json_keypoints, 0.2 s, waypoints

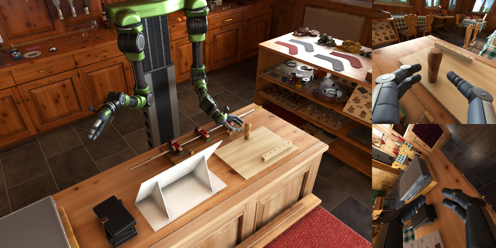R 359 -620 1144, 24 -78 -58, -72 26 -64, 32, tips 0 -25 146, 12 24 147, -12 24 146. L 565 154 961, 71 59 -38, 64 -77 0, 50, tips 0 34 146, 12 -33 146, -12 -32 146. Base. Camera 1543 -829 1967, -69 43 -58, 57 82 -6
{"right": {"points": [330.5, -526.9, 1213.8, 377.4, -627.0, 1160.3, 340.1, -613.3, 1127.0], "thumb": [0.0, -25.0, 145.6], "index": [11.5, 24.0, 146.7], "middle": [-11.5, 24.0, 146.4]}, "left": {"points": [479.4, 82.8, 1006.8, 587.2, 127.0, 961.5, 542.5, 180.6, 961.3], "thumb": [0.0, 34.2, 145.7], "index": [11.5, -32.7, 146.3], "middle": [-11.5, -32.5, 146.4]}, "base": [0.0, 0.0, 0.000]}

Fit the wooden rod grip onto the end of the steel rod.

{"right": {"points": [330.5, -527.0, 1213.7, 377.1, -626.9, 1160.0, 340.3, -613.4, 1127.2], "thumb": [0.0, -25.0, 145.8], "index": [11.5, 23.9, 146.8], "middle": [-11.5, 23.8, 146.3]}, "left": {"points": [480.7, 84.2, 1005.1, 588.6, 128.2, 959.8, 544.0, 181.9, 959.7], "thumb": [0.0, 33.7, 144.9], "index": [11.5, -32.9, 146.3], "middle": [-11.5, -32.7, 146.4]}, "base": [0.1, 0.1, 0.000]}
